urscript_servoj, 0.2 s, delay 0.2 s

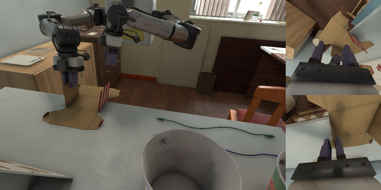R joints 89 15 -87 66 79 -84 50, 678 -72 942, 21 0 -98, 0 100 0, 15. L joints 87 23 -73 86 92 -96 0, 571 54 1017, 0 -20 -98, 89 44 -9, 50. Torso joints 250. Base. Camera 1188 298 1250, -84 -14 -52, -19 98 5
servoj([1.5464, 0.2661, -1.5165, 1.1436, 1.3702, -1.4665, 0.8787]) # right
rq_move(214) # right
servoj([1.5222, 0.3967, -1.2722, 1.4969, 1.5997, -1.6698, 0.0024]) # left
rq_move(118) # left
set_torso([0.250])
set_base([0.000, 0.000, 0.0000])

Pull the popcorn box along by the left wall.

rq_move(255) # right
servoj([1.5215, 0.3968, -1.2718, 1.5074, 1.5971, -1.6694, -0.0124]) # left
